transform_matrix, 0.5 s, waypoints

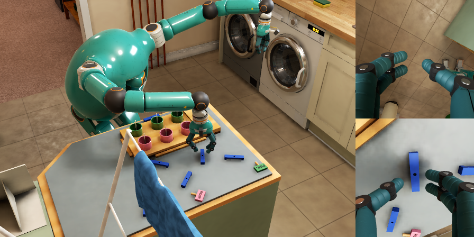R 634 -201 65, 5 3 -100, 86 51 6, 32, tips 0 -25 145, 12 24 146, -12 24 147. L 566 527 155, 1 -1 -100, -8 -100 1, 21, tips 0 19 145, 12 -19 147, -12 -18 146. Base. Camera 1183 -1200 1120, -43 65 -62, 84 54 -2
right matrix: -0.513 0.857 0.052 0.634 0.858 0.512 0.032 -0.201 0.001 0.061 -0.998 0.065; gripper: 0.032; thumb: 0.000 -0.025 0.145; index: 0.012 0.024 0.146; middle: -0.012 0.024 0.147
left matrix: 0.997 -0.076 0.007 0.566 -0.076 -0.997 -0.006 0.527 0.007 0.005 -1.000 0.155; gripper: 0.021; thumb: 0.000 0.019 0.145; index: 0.012 -0.019 0.147; middle: -0.012 -0.018 0.146
base: 0.000 0.000 0.000

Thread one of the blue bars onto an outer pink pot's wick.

right matrix: -0.512 0.857 0.064 0.636 0.859 0.511 0.030 -0.202 -0.007 0.070 -0.998 0.036; gripper: 0.018; thumb: 0.000 -0.018 0.145; index: 0.012 0.017 0.146; middle: -0.012 0.015 0.146
left matrix: 0.997 -0.076 0.007 0.566 -0.076 -0.997 -0.006 0.527 0.007 0.006 -1.000 0.155
